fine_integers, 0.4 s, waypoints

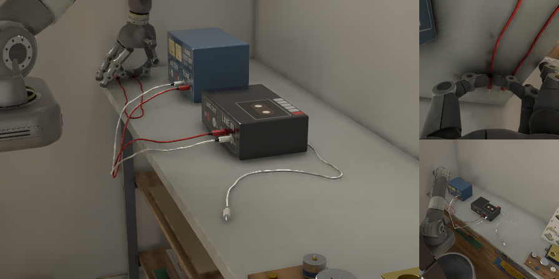R 473 561 10, -8 18 -98, -98 -18 5, 5, tips 0 -13 157, 30 108 169, 0 15 159, -30 97 176. Base. Camera -21 -1443 571, 32 88 -35, 94 -35 -1
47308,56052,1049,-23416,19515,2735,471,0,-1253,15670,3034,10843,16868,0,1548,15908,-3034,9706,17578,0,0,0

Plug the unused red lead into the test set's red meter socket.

46400,52584,4654,-18333,24184,2491,0,0,-411,15167,3034,9558,17572,0,256,15265,-3034,9729,17572,22,0,-7
